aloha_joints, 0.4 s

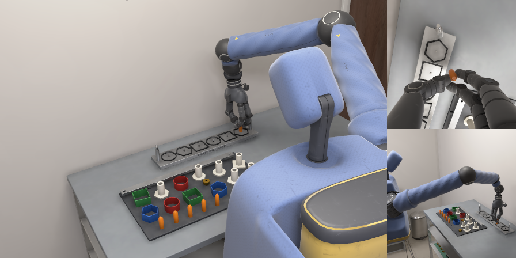R joints 116 23 -129 79 -74 30 -61, 890 -236 903, -9 -7 -99, -93 -35 11, 0, tips 0 -11 175, 15 16 179, -15 -1 173. Torso joints 562. Base. Camera -563 487 1822, 82 -29 -50, -36 -93 -6
[2.026, 0.400, -2.248, 1.372, -1.295, 0.527, -1.063, 0.00, 0.000, -0.011, 0.175, 0.015, 0.016, 0.179, -0.015, -0.001, 0.173, 0.562, 0.000, 0.000, 0.000]

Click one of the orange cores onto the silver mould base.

[1.958, 0.332, -2.300, 1.120, -1.323, 0.606, -1.025, 0.00, 0.000, 0.014, 0.162, 0.015, -0.015, 0.164, -0.015, -0.011, 0.167, 0.562, 0.000, 0.000, 0.000]
